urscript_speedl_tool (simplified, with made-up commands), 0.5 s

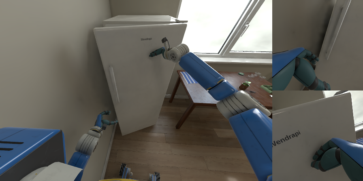R 110 253 639, -77 47 44, 49 0 87, 5, tips 16 37 125, 21 56 125, 4 57 126. L -159 541 319, 60 58 56, 68 0 -73, 75, tips 15 -2 124, 21 -92 125, 4 -92 125. Base. Head 12 43. Camera 782, 0 68 73, 100 0 0

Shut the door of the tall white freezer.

right: speedl(in_tool([0.025, 0.076, 0.060, -0.20, 0.04, 0.11]), a=5)
right: rq_move(236)
right: set_thumb([0.000, 0.000, 0.000])
right: set_index([0.000, 0.002, -0.001])
right: set_middle([0.000, 0.000, 0.000])
left: speedl(in_tool([0.000, -0.001, 0.000, 0.00, 0.00, 0.00]), a=5)
left: rq_move(55)
left: set_thumb([0.000, 0.000, 0.000])
left: set_index([0.000, 0.000, 0.000])
left: set_middle([0.000, 0.000, 0.000])
set_base([0.000, 0.000, 0.000])
set_head([0.00, 0.00])
